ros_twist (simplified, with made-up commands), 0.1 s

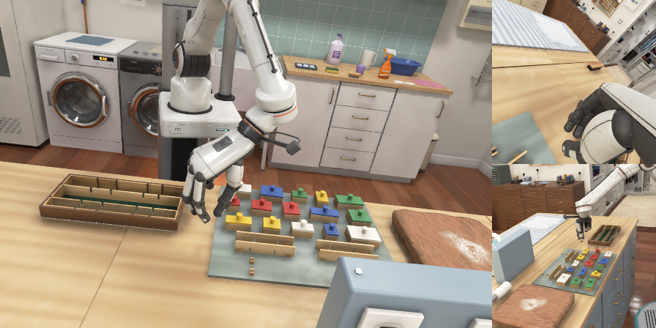R 682 -9 92, -1 -3 -100, 22 -98 3, 13, tips 21 49 176, 33 83 178, 9 84 178, -14 57 94, -31 55 85. Base. Camera 1316 -140 579, -84 26 -48, 23 96 12

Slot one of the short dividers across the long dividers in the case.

twist: {linear: {x: 0.040, y: 0.083, z: -0.001}, angular: {x: 0.02, y: -0.01, z: 0.74}}
gripper: {position: 0.013}
thumb: {thumb_x: 0.000, thumb_y: 0.000, thumb_z: 0.000}
index: {index_x: 0.000, index_y: 0.000, index_z: 0.000}
middle: {middle_x: 0.000, middle_y: 0.000, middle_z: 0.000}
ring: {ring_x: 0.000, ring_y: 0.000, ring_z: 0.000}
little: {little_x: 0.000, little_y: 0.000, little_z: 0.000}
cmd_vel: {linear: {x: 0.000, y: 0.000}, angular: {z: 0.00}}
